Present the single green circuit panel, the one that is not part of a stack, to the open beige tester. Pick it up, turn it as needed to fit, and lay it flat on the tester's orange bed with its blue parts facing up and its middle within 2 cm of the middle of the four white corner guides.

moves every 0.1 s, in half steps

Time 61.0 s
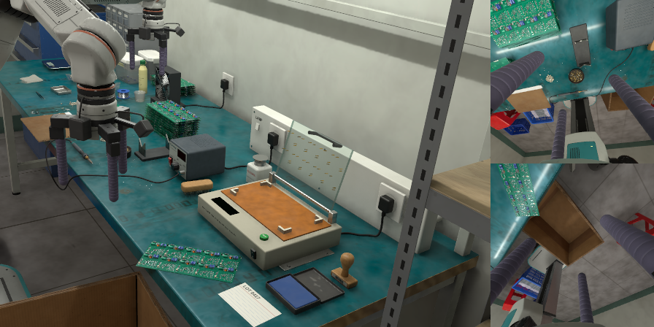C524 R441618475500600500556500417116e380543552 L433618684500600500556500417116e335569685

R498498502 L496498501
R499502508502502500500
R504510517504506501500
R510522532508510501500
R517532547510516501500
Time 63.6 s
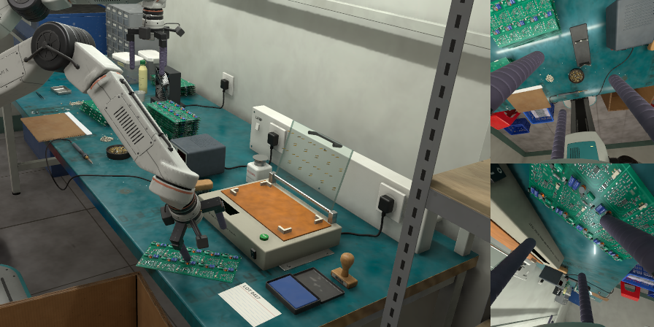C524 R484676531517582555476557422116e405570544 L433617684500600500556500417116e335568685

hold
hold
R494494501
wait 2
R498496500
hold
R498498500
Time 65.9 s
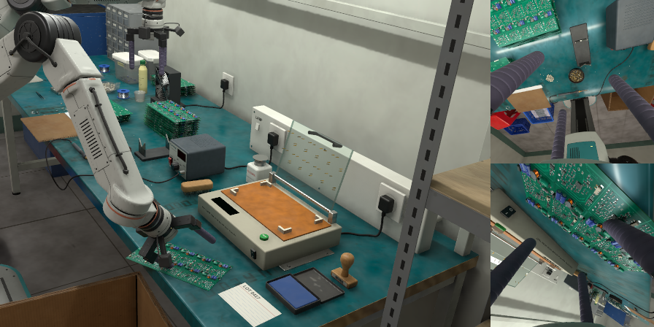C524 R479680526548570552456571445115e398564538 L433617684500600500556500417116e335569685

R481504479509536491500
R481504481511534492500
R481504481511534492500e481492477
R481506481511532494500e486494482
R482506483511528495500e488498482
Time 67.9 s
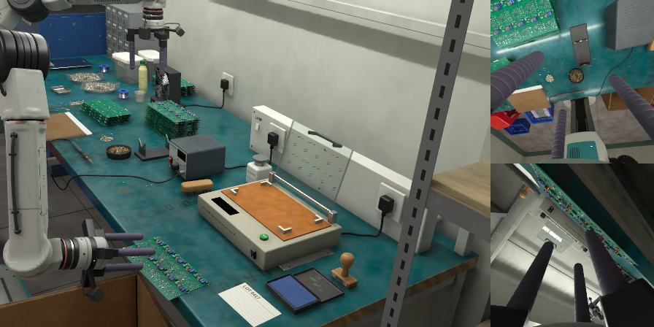C524 R456674507581524553479597488055e390570514 L433617684500600500556500417116e335569685

R468508481508490485491e500548458
R474524486511492481500e496564445
R481538491513496482496e491576438
R490546497512498484500e497578451
R496544499510500487500e503572466
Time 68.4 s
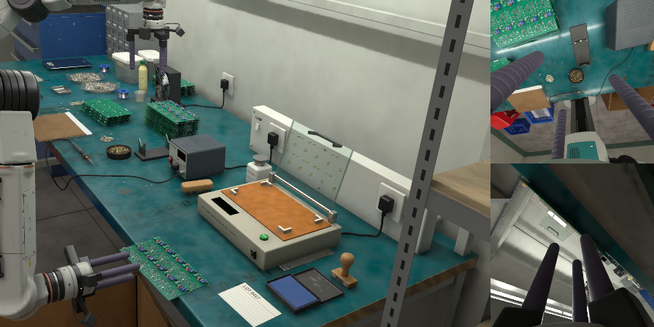C524 R450682503580506560495600497041e389587500 L433617684500600500556500417116e335569685

R498534500505500491500e501554476
R498520502503500494500
hold
hold
hold
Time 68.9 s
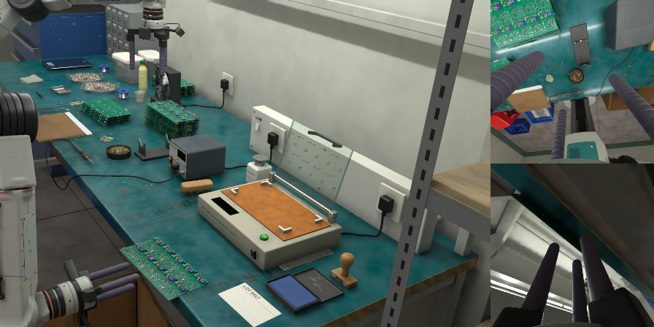C524 R450688503580500560500600500041e389595497 L433618684500600500556500417116e335569685

R498498500
R500498500500500500495
R509498505
R518498513500498500489
R526498518
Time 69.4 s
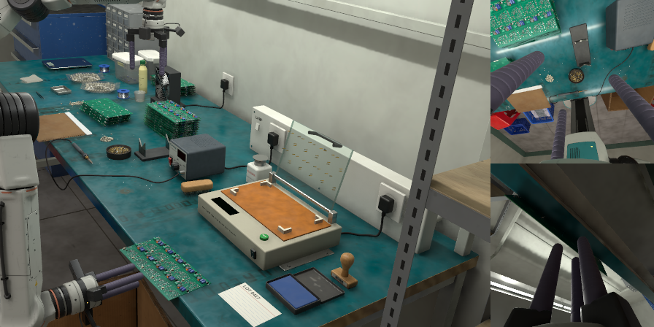C524 R454688505580500561500600500030e389595497 L433618684500600500556500417116e335569685

R530496518500498500496
R526498516500498500500
R520498513
R509496507
hold
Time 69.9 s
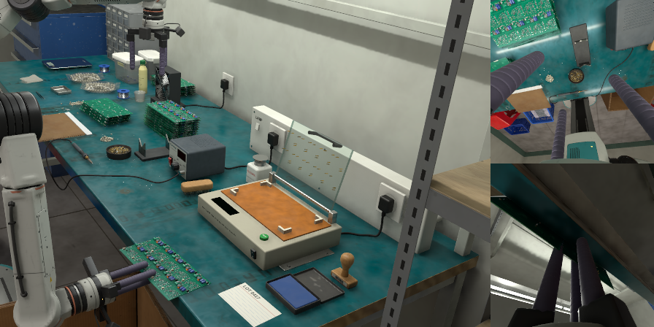C524 R459688508579500562500600500026e390596498 L433618684500600500556500417116e335569685

hold
R498498500500500500474
hold
hold
R498496502
hold
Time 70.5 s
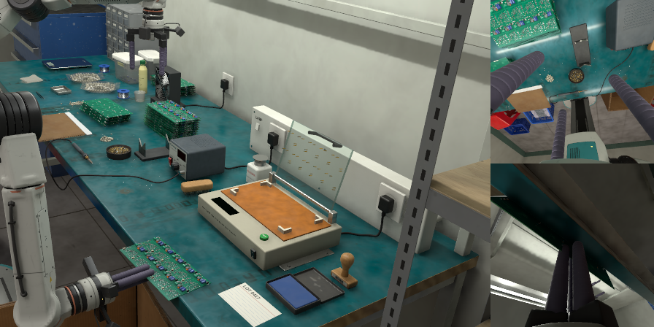C524 R459688508579500562500600500009e390596498 L433617684500600500556500417116e335569685

hold
R498496500
R498486500
R500470502498500502500
R503450505
R507432509497500504500
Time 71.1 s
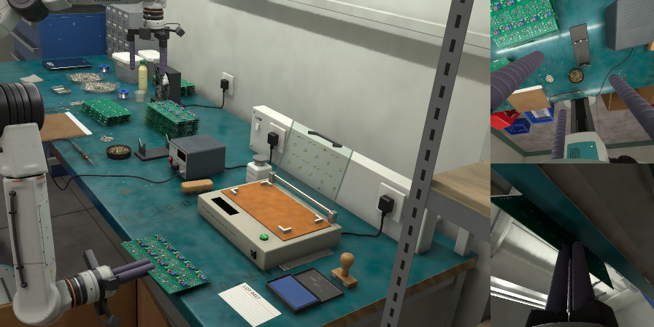C524 R460684508579501561499600499008e391590501 L433618684499600500556500417116e335569685

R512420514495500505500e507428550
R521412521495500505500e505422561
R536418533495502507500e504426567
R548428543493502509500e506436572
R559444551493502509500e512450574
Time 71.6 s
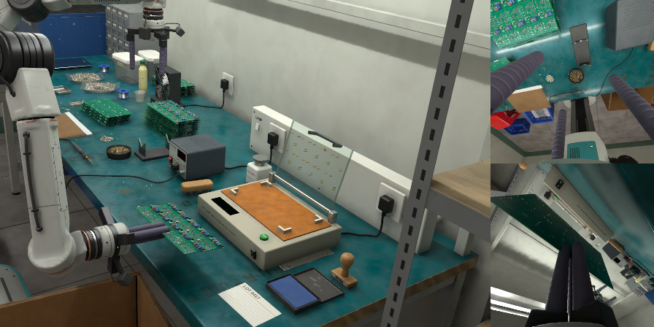C524 R469662516579511560491599493008e392568518 L433618684500600500556500417116e335569685

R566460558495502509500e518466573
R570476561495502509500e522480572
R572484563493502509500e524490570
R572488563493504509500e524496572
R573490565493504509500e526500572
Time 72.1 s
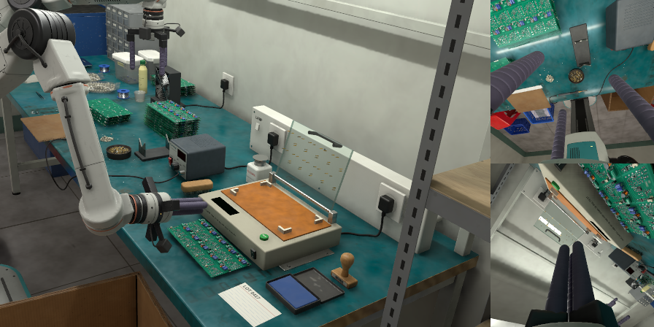C524 R489655533579522558482598488008e397562538 L433618684500600500556500417116e335569685

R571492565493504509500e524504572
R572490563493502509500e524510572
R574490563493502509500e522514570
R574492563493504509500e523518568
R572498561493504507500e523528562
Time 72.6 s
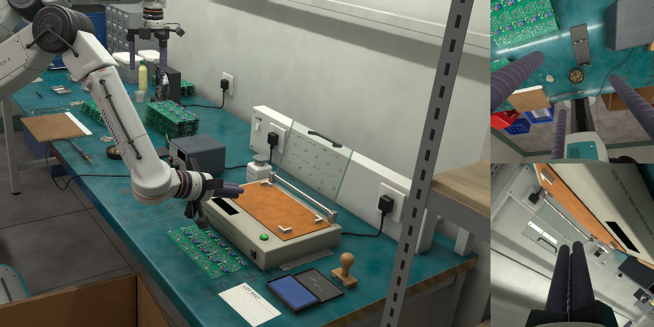C524 R508654549577532555473595482008e402564558 L433618684500600500556500417116e335568685

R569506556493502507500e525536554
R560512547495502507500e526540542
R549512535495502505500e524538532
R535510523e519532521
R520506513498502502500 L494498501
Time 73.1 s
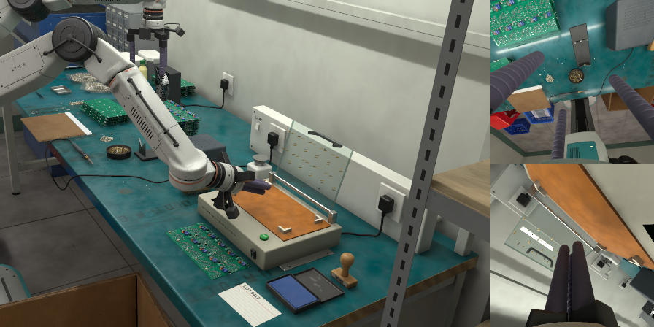C524 R526658563576540551467592478008e408572568 L433618684500600500556500417116e335568685

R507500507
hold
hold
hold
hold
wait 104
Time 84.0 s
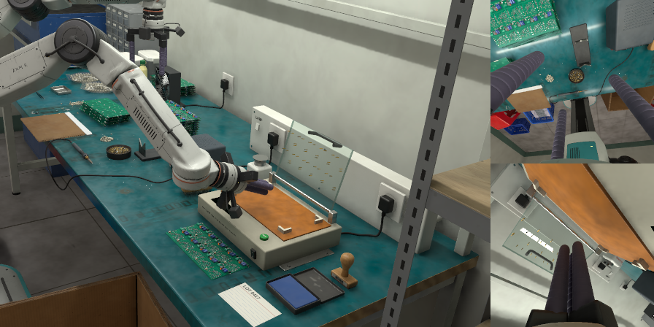C524 R527658564576541551466591477008e408573569 L433618684500600500556500417116e335568685

R489498492498500502510
R476500482495500505529
R460500470492500511500
R445502458490498517540e489486508
R433506446487498522537e488484512
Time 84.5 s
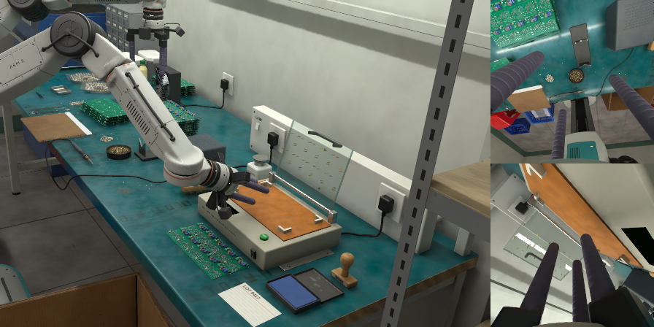C524 R521659559573548549461588473043e406569569 L433618684499600500556500417116e335568685

R424510437484500524540e488484512
R422518436482498524533e492490511
R426532441484498524524e499502506
R445546458490500517500e510516501
R466556473493500509500e519526497
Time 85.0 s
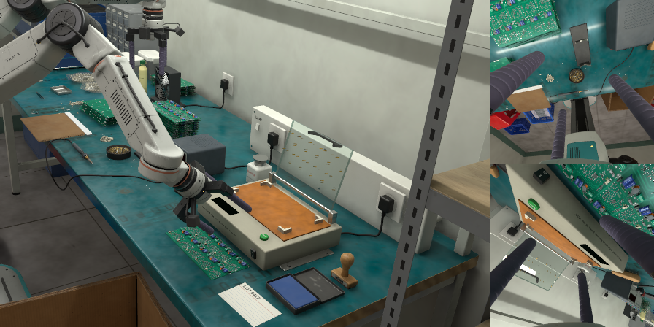C524 R501666542560569541443573461115e403567571 L433617684500600500556500417116e335569685

R482548487e519526495
R491530495500500502500e515522496
R496512499e508514497
hold
hold
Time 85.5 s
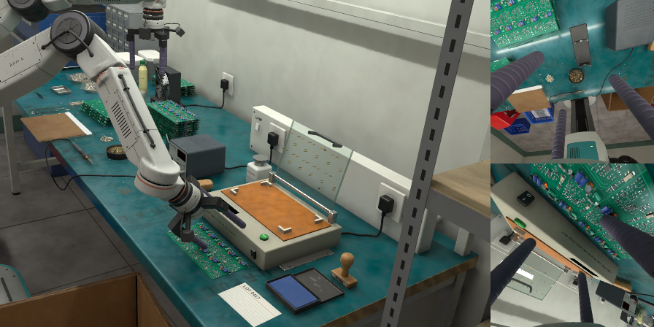C524 R499675540558570540442571460115e406570570 L433618684500600500556500417116e335569685

hold
R498512500
R496524499
R496530499
R496526501
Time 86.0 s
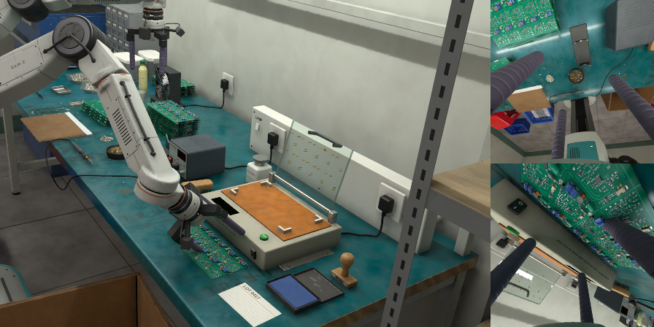C524 R499680540558571540442571460115e407572569 L433618684500600500556500417116e335569685

R488514496
R477502489500500498500e503504496
R463502478503502496500e500498486
R454500471505500493500e496492473
R444500466505500493500e495488465
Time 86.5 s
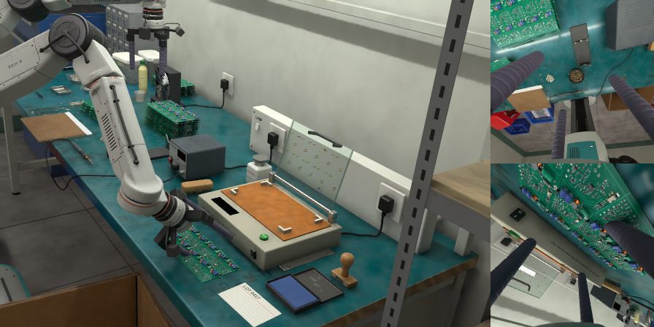C524 R491680535562567542445575462115e407571565 L433618684500600500556500417116e335569685

R440500465505500493500e493488463
R436500465505500491500e492490458
R438500465505502491500
R442500465503500492500
R448500468503500494500
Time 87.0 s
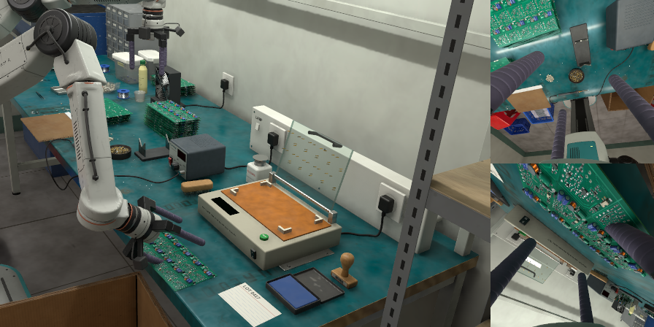C524 R475680526567559545451581467115e403566554 L433617684500600500556500417116e335569685

R459502476503500494500e498502473
R470500486
R483490491501500496500
R491478495503500494492
R485468492506500489500
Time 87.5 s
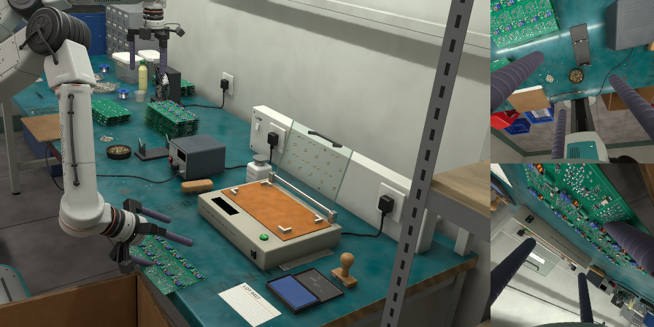C524 R470677522570554546455584470115e401564548 L433618684499600500556500417116e335569685

R472466484510500483473
R456478471513498478500
R445494464516498474481e480520402 L496498499
R443500463518500474500e480532400
R443500463518500474482e474538399
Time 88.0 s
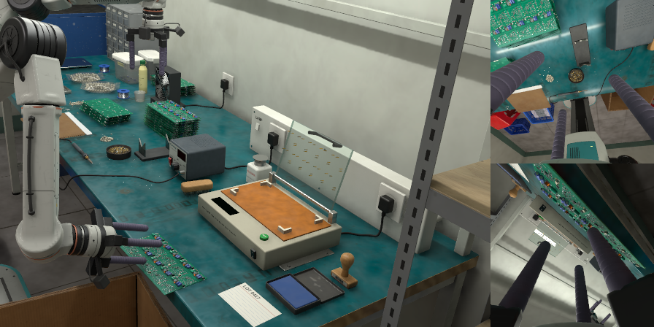C524 R457674513579531552474595483065e395566527 L433617684500600500556500417116e335569685

R444502466516498474500
R450510471516498476491
R464526481515500478500
R479542489513500482496e495580435
R491548495510500485500e503578452
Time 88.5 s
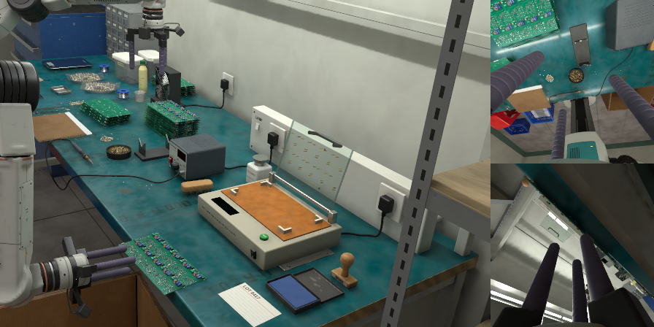C524 R448682507583507556494600496041e389581503 L433617684500600500556500417116e335569685

R496542499508500489500e499570462
R498530502505500491500e499550476
R498518502503500494500e500534486
Re501516494
R498500500
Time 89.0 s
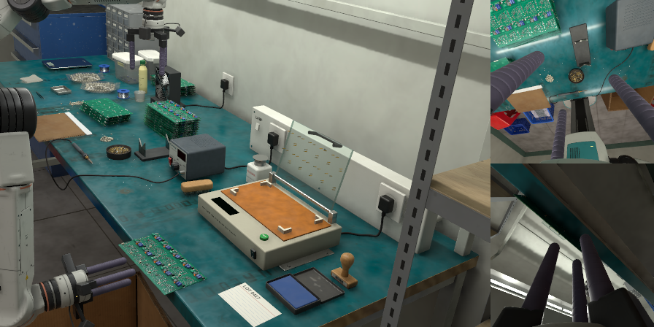C524 R448688507583500556500600500041e389593497 L433617684500600500556500417116e335569685

hold
hold
R509496507500498500495
R520496513500496500489
R528496518500496500500
R531498521500496500496
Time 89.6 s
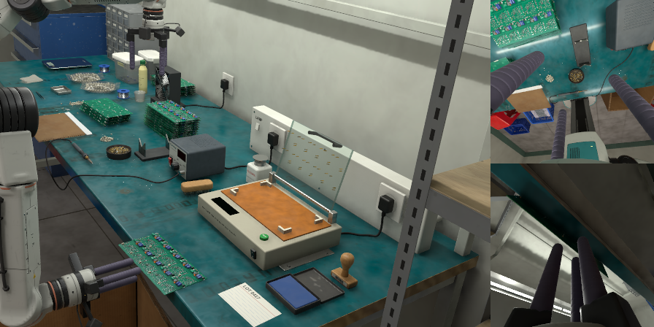C524 R452688510582500558500600500030e389593498 L433618684500600500556500417116e335569685

R529498520500494500500
R522498515
R511496508500498500500
hold
hold
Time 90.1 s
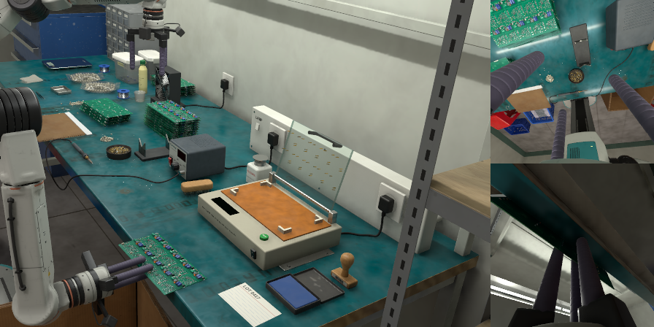C524 R457688513580500560500600500026e390594498 L433618684500600500556500417116e335569685

R498498500500500500474
hold
hold
hold
hold
hold
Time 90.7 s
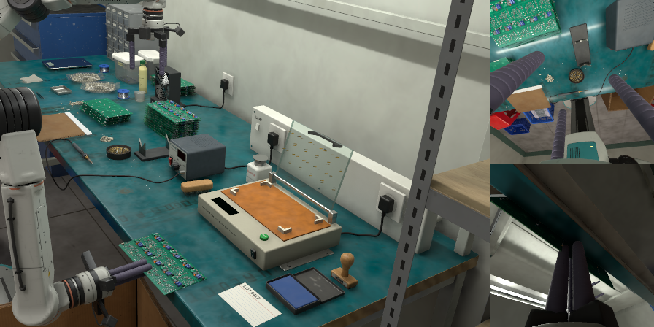C524 R457688513580500560500600500009e390594498 L433617684500600500556500417116e335569685

R498496502
R498486502
R500472502498500502500
R502452502e508458527
R505436507497500504500
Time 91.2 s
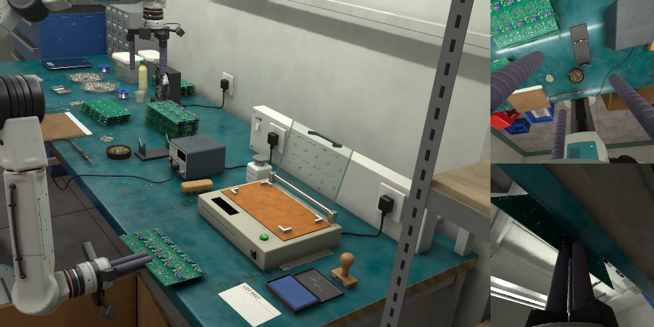C524 R458681513580502560498600499008e391588502 L433618684500600500556500417116e335569685

R512424512495500505500
R522414517495502505500
R534416527495502507500
R547426537495502507500e504434573
R560442545495500509500e511452576
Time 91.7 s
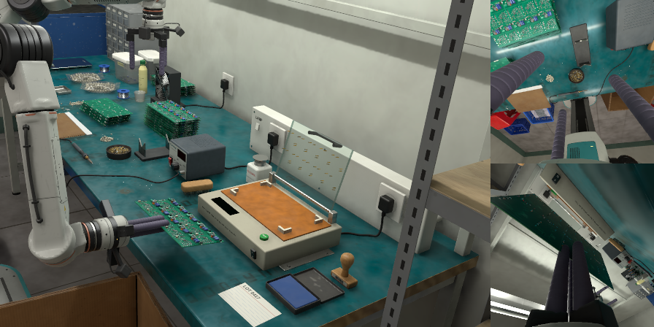C524 R468661521580512558490599493008e391567519 L433617684500600500556500417116e335569685

R569456552493500509500e515464575
R573470555493502509500e520478570
R575482557493502509500e525490568
R577488557493502509500e527498566
R577490557493502509500e527504566
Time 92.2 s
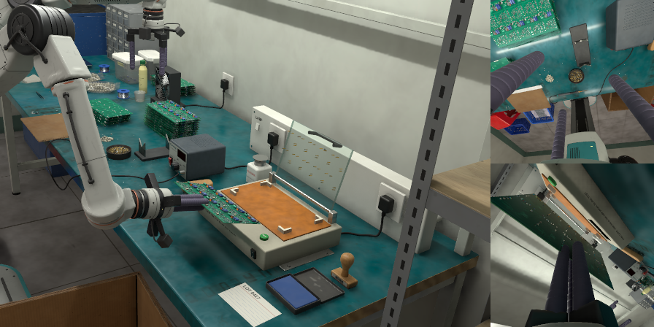C524 R489655536579524557481597487008e395560538 L433618684500600500556500417116e335569685

R577490557493502507500e525508566
R576490559495504507500e525512566
R577490557495504509500e525516566
R577492557493502509500e525522562
R575498555493502509500e526530556
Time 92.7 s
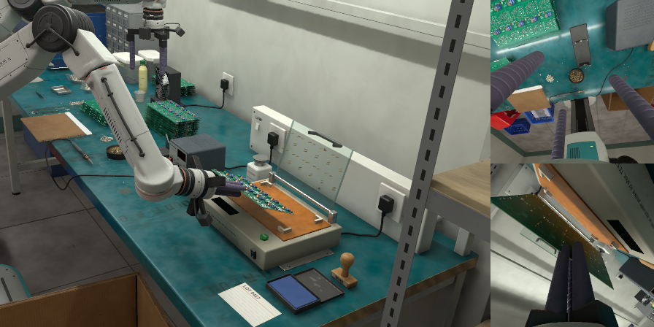C524 R511654553577534553472594481008e401563556 L433618684500600500556500417116e335569685

R573504551493502507500e529536551
R564508544495502505500e529540540
R551512536497502504500e524540530
R535510525498502502500
R522504515498502502500
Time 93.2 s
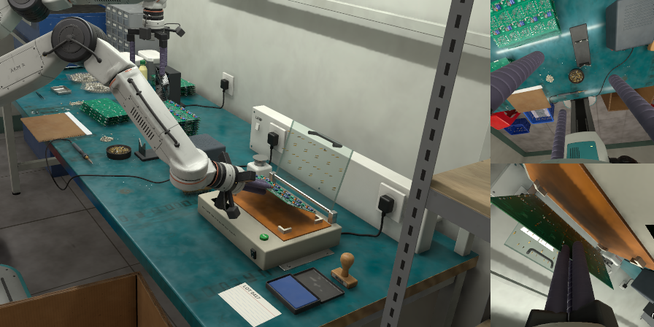C524 R526658564576540551466592478008e407571567 L433618684500600500556500417116e335569685

R509500505
hold
hold
hold
hold
R496506497500498498500
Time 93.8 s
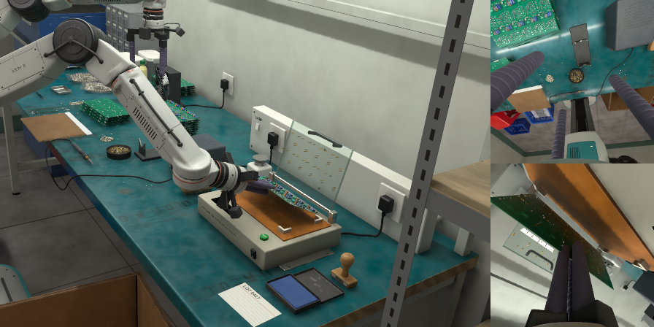C524 R527658564576541551466591477008e408573567 L433618684500600500556500417116e335569685

R497516495
R497520495
R498516500500500500522
R498508502
hold
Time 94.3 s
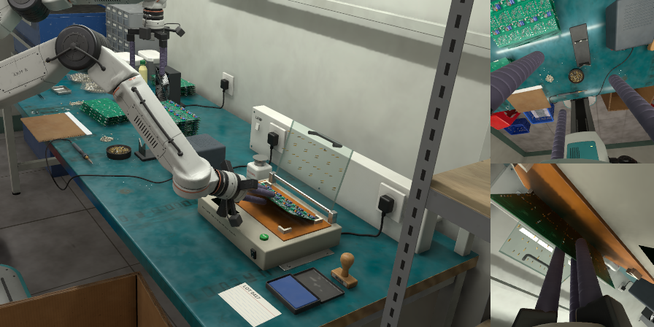C524 R527663563576540551467591477022e409575565 L433618684500600500556500417116e335569685

hold
R496498499
R496504499495500507500
R494510499488500516500
R492512499485500522500e504512541
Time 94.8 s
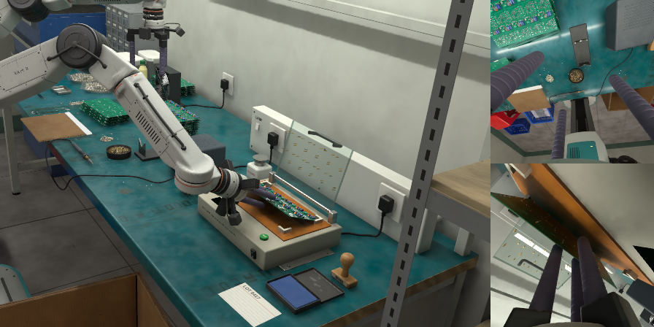C524 R527665563572549549459587472031e409576568 L433617684500600500556500417116e335569685

R492514499485500522500
R494514499485500522500
R492514497487502522500
R494510497487500518500
R492508497490500515500
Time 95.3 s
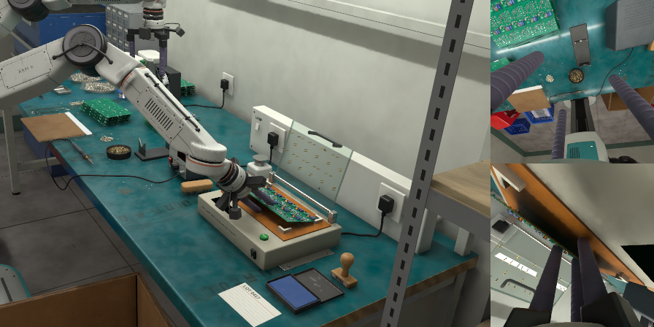C524 R526670562560568541443573462031e410578576 L433618684500600500556500417116e335568685

R494502499495500509500
hold
hold
hold
R497496504
R497496506
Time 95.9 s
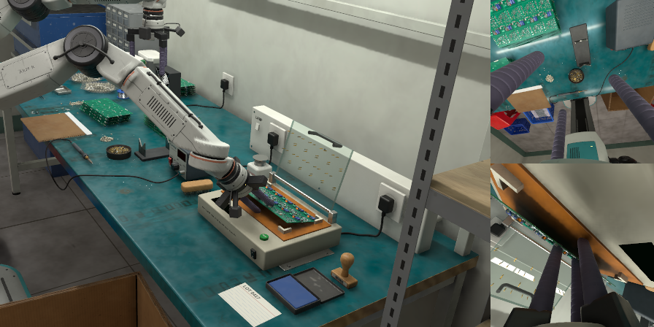C524 R525670562558571540441571461031e410579577 L433617684500600500556500417116e335568685

hold
R496496501
R490496497
R483496493
R479496489e499502506
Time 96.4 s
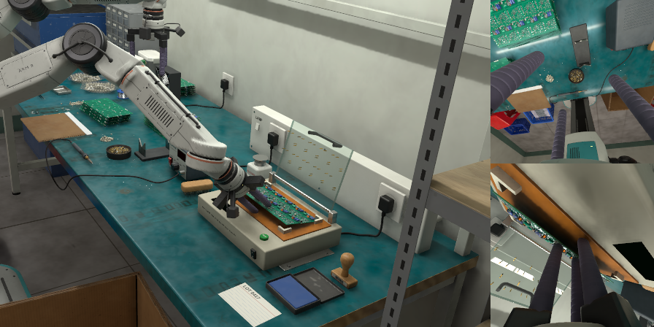C524 R523670561559571540441571461031e409578578 L433618684500600500556500417116e335568685

R478494487498500500506e497498506
R472482486e492486501
R466466481500500498517e486474498
R455450473e479462495
R446440466500500500526e473454494
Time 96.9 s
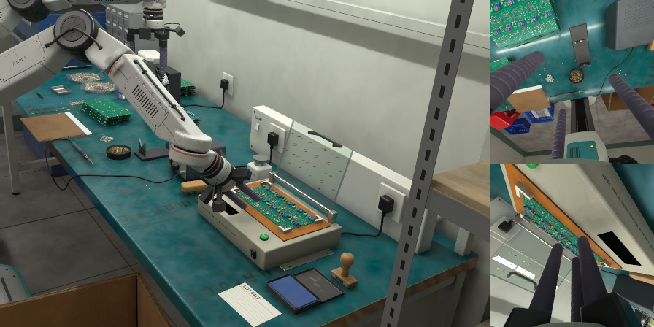C524 R514662555559570539442571460031e405570578 L433618684499600500556500417116e335569685

R446440466e471456494
R453446473500500502522e475464494
R465460479e482476495
R476472484
R487486494
